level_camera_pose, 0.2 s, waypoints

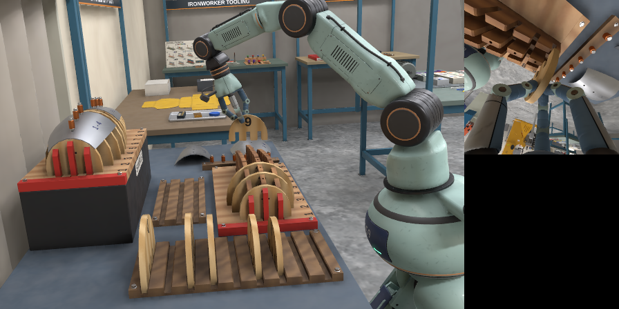R 12 323 1520, 35 94 2, -7 1 100, 5, tips 0 -15 145, 4 7 142, -6 7 142. Base. Camera 517, -1 28 96, 100 5 0
R503581630535594502493501600005t500500500i500500500m500500500 B500500500

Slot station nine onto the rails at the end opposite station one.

R502583631537593501492502600026t500528481i473481473m527482475
